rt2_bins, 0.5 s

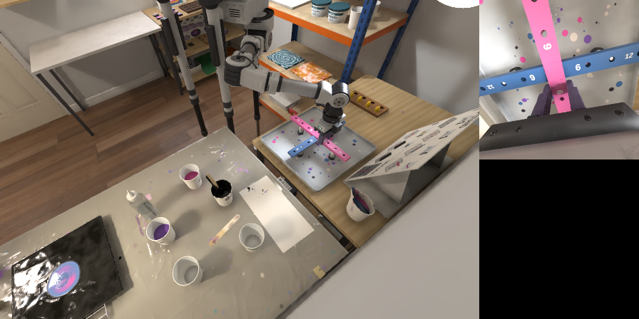R 681 -261 69, -1 1 -100, 42 91 1, 29. Base. Camera 750 -942 774, -37 48 -79, 85 51 -9

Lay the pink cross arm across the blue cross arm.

0 127 128 125 128 128 128 255 128 128 128
